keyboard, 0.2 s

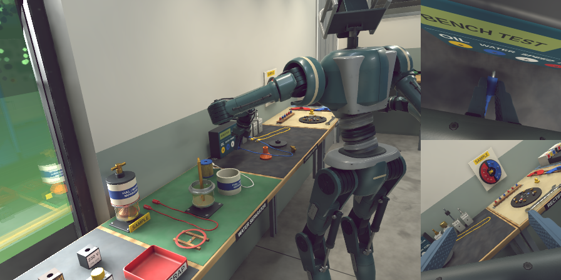R 766 379 1566, -58 7 81, 78 34 52, 110. L 86 521 1467, -27 94 19, 56 -1 83, 14. Base. Camera 567, -3 31 95, 100 10 0

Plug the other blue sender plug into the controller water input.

L> a4 r1 w2 x13
